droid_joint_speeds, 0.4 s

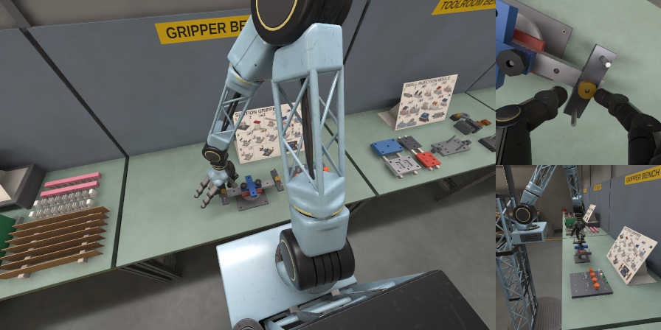R joints 4 29 29 137 -40 22 -50, 462 159 142, 0 0 -100, -33 94 0, 35, tips 0 -27 176, 30 124 157, 0 32 179, -30 125 157. Torso joints 629. Base. Head -17 54. Camera 8 184 921, 56 -17 -81, -29 -96 0

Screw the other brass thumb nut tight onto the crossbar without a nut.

[-0.05, -0.06, -0.03, 0.14, -0.02, -0.06, 0.05, 0.83, 0.000, 0.000, 0.000, 0.000, 0.000, 0.000, 0.000, -0.008, 0.000, 0.000, 0.000, 0.000, 0.000, 0.000, 0.000, 0.000, 0.00, 0.00]
